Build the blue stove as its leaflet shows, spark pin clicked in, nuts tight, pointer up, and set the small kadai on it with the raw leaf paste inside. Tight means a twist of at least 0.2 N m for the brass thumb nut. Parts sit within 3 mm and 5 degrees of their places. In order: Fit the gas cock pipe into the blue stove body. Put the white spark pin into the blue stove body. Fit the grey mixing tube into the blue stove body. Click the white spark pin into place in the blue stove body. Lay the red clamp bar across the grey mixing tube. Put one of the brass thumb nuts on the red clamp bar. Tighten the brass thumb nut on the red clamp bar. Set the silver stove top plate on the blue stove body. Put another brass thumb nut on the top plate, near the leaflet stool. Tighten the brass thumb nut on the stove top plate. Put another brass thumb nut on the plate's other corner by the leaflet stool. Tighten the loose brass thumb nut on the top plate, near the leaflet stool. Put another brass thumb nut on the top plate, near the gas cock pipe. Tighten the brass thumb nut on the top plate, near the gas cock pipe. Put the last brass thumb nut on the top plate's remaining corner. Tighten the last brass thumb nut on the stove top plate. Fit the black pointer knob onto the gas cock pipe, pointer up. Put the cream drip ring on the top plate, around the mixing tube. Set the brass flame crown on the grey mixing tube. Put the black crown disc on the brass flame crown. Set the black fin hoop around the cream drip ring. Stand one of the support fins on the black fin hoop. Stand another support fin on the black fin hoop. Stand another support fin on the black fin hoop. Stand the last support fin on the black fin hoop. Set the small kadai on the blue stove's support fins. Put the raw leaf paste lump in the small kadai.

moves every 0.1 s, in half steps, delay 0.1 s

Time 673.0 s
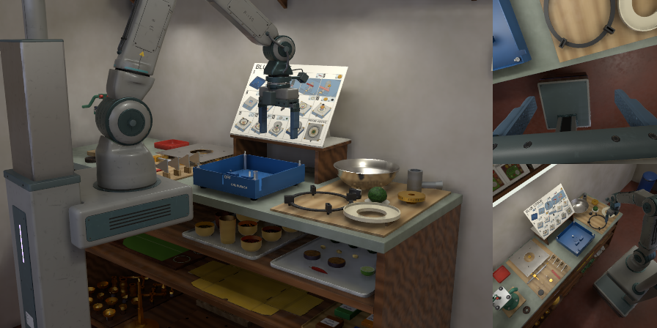C513 R522569621501600500565500424110e454461593

hold
B495500505
B484500519
B469499538
R494496500 B455498555
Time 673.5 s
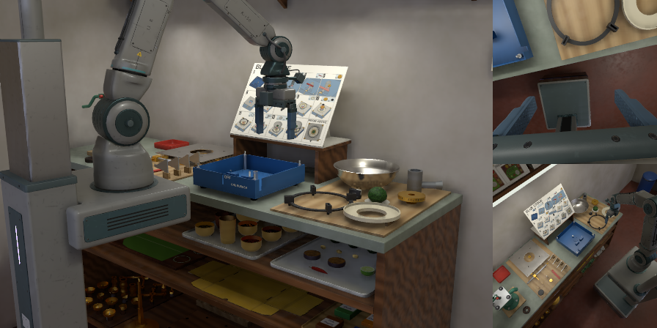C513 R518569622500600500567500426110e451461592

B446497565
B442496568
B445497565
B453497554
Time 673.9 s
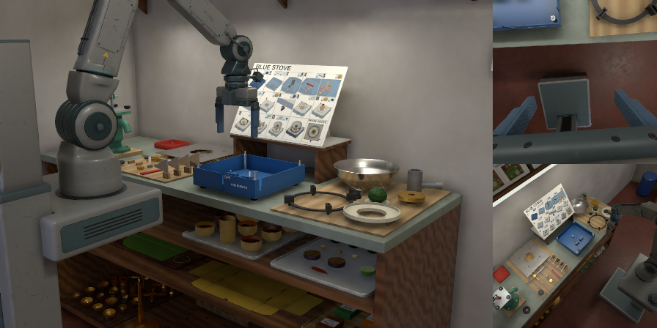C513 R490569624501600500580500440110e432461584

B466498539
B482499521
R504502501 B498500509
B514500515
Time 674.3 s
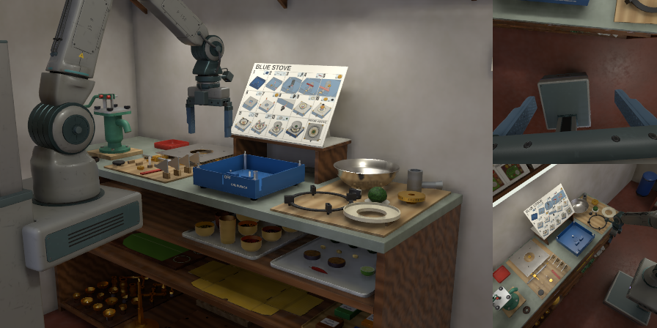C513 R474569623501600501586500448110e419461575

B528500535
R499502504 B540502555
B547503568
R497500503 B551503573
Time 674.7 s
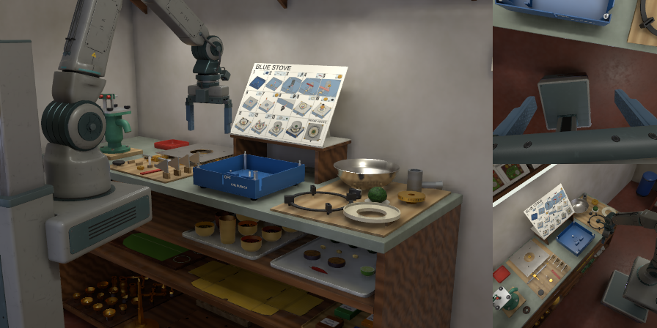C513 R472569642500600501591500458110e421461586

B551503569
B547503564
B539502553
B527501536
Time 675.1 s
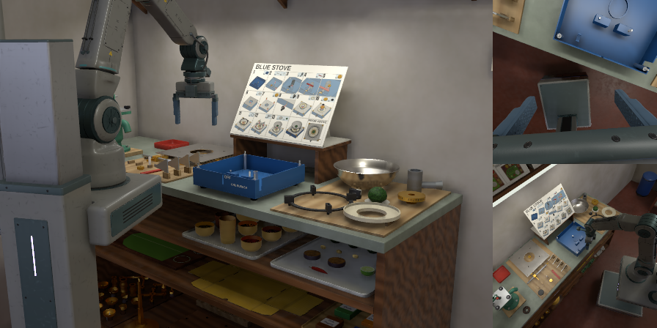C513 R459569675500600500597500476110e420461610

R501500496 B513501516
R504498496 B506500498
B509500480
B518500464
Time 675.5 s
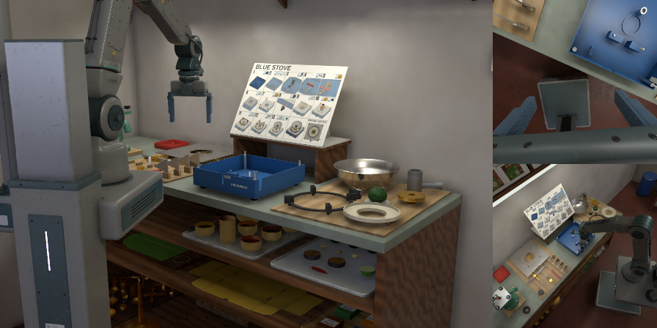C513 R456569682501600501598500480110e419461619

R503504503 B526499450
B533498438
B538498430
B541497426
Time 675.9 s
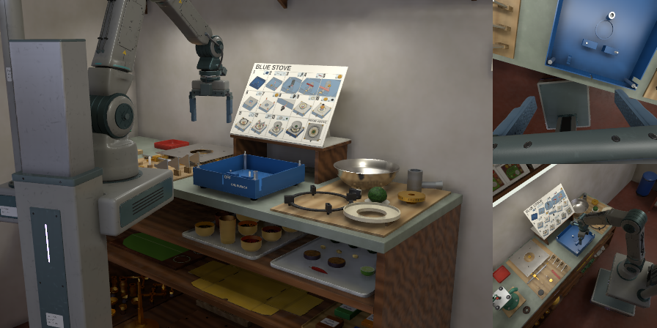C513 R475569684501600500594500465110e427461626

B542497423
B541497424
R501500499 B539498430
B535498438
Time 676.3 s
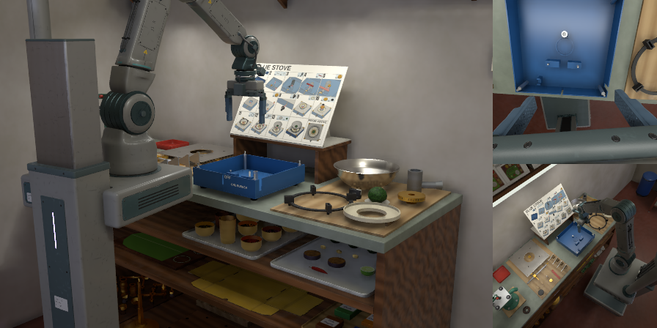C513 R502569682500600500584500446110e443461635

B529499448
B521499461
R497498500 B513499477
hold
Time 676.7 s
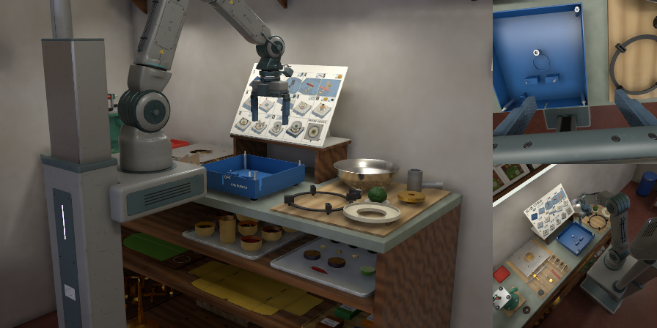C513 R519569678500600500576500435110e455461640

hold
hold
R499500501
hold
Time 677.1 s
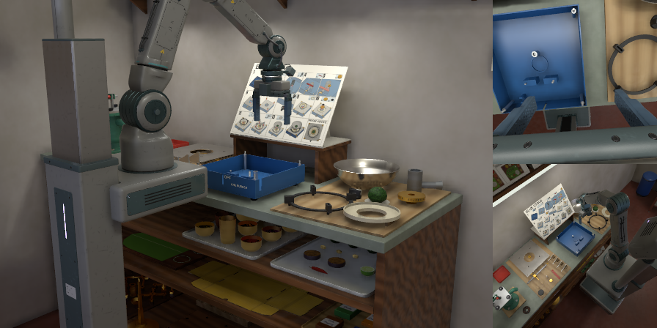C513 R520569678501600500575500434110e456461641

R500500500
hold
hold
hold
R478508523500510500460
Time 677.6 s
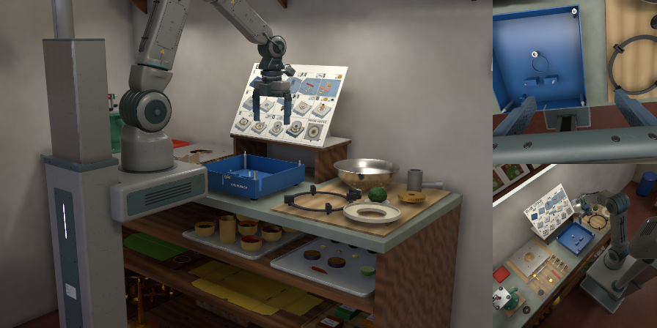C513 R520569678501600500575500434110e456461641

R452518548497520500460
R428526572496530499460
R416530585496536499461
R410532591497538500500
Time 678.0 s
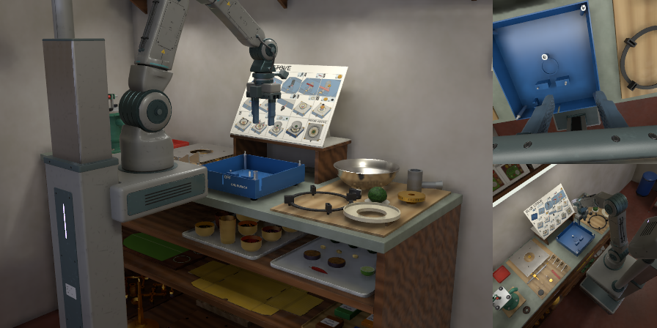C513 R511572687501600499566499425057e454462644

R407534591496540502500
R407534591496540502500
R409534593497540500500
R409532593497540500500
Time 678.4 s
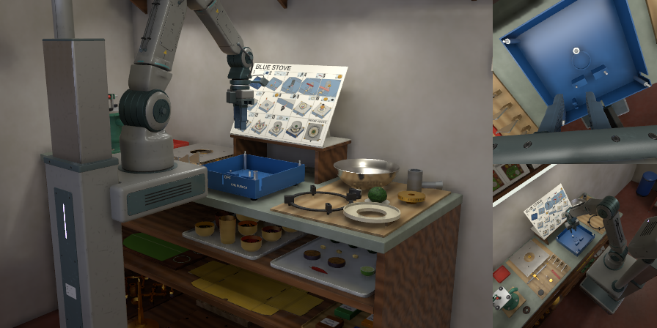C513 R492579706500600496543496410030e451464655

R409532593496540499500
R409532593496540499500
R407534594497540500500
R409534593497540500500
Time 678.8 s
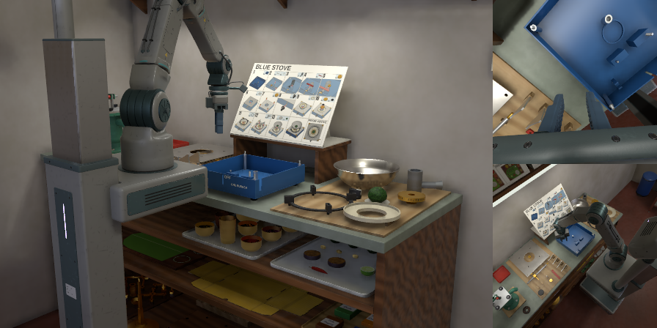C513 R473586725499600493516493402030e446470669

R409534593497540500500
R407534594497540500500
R407534594497540500500
R409534593497540500500
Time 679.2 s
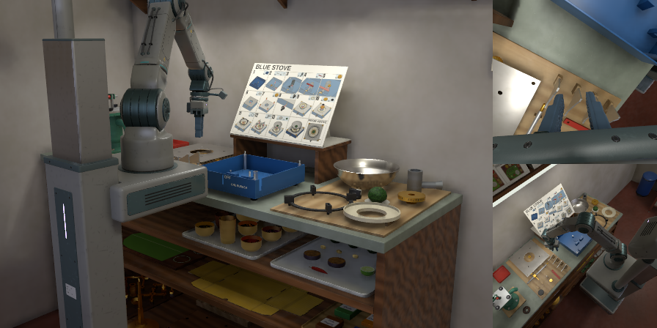C513 R454593745496599491487490401030e438479684

R410532594499538499500
R410532594499538499500
R407534594497540500500
R407534594497540500500
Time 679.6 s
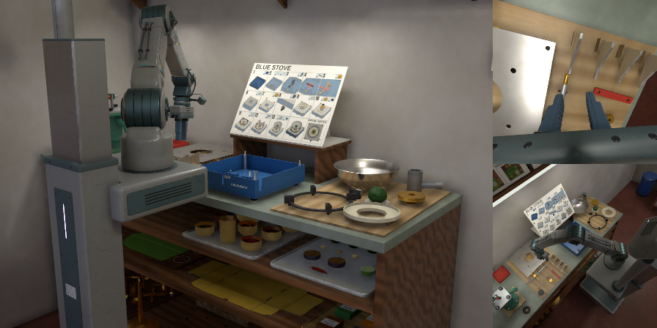C513 R434600764494599490460488409030e428493697

R413534591497538500500
R434536569500528500500
R460538542500518500500
R483522517
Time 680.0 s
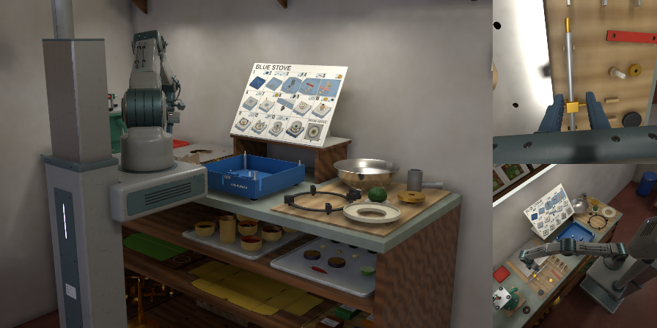C513 R417607782492599489438486422030e419513708

R496508507
hold
hold
R499530499500502500500
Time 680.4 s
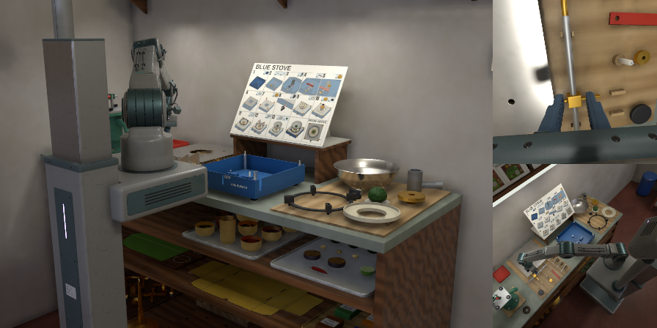C513 R414610784491599489436486425030e418517710

R494558497
R494564497500500500500
R499544501
R500526500
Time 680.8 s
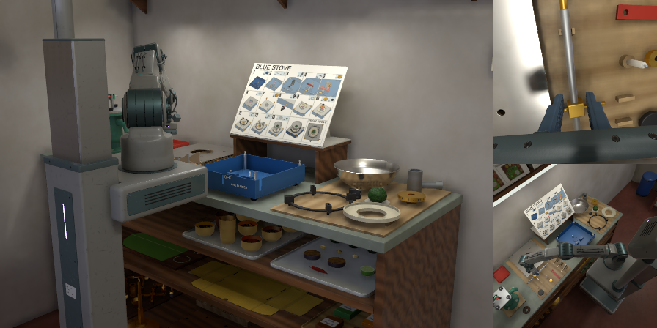C513 R413619784491599489435486425030e418522712

R500518500
R500510500
hold
hold
